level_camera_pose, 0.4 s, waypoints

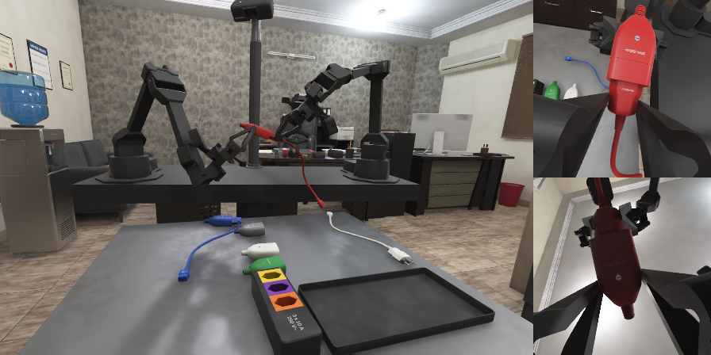R -42 3 683, 68 -73 9, -12 1 99, 42. L 32 24 691, -64 76 -5, -6 1 100, 31. Camera 296, 1 20 98, 100 -3 0
R489501421568427509488501599042 L508506423436576495494501600031

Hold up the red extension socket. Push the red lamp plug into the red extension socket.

R490501421568427509488501599032 L508506422436576494494502600021
